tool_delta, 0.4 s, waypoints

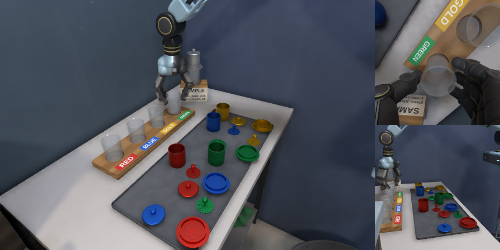R -66 431 871, -2 100 0, -100 -2 -6, 56, tips 0 -39 176, 30 34 178, 0 40 179, -30 33 178. Camera 530, -1 55 83, 100 2 0

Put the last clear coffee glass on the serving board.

R500501514499501500485t500504499i500500500m500494499r500501500
